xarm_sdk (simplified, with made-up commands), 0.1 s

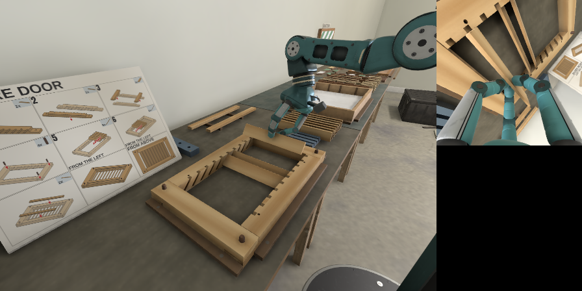R 406 -199 79, 49 26 -83, 87 -16 47, 2, tips 0 -7 151, 12 7 152, -6 3 152. Base. Camera 475 393 357, 15 -86 -48, -99 -16 -2
arm.set_servo_cartesian([406.1, -198.9, 78.5, 150.7, -17.9, 89.2])
arm.set_gripper_position(9)
arm.move_thumb(0.0, -6.7, 151.2)
arm.move_index(12.1, 7.0, 152.3)
arm.move_middle(-5.8, 3.3, 151.5)
base.move(0.0, 0.0, 0.0)

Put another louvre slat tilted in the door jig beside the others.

arm.set_servo_cartesian([415.1, -170.5, 68.0, 149.1, -24.0, 89.8])
arm.set_gripper_position(12)
arm.move_thumb(0.0, 6.6, 143.3)
arm.move_index(-7.9, -4.9, 139.7)
arm.move_middle(11.5, -6.3, 139.0)
base.move(-0.2, 0.0, 0.0)
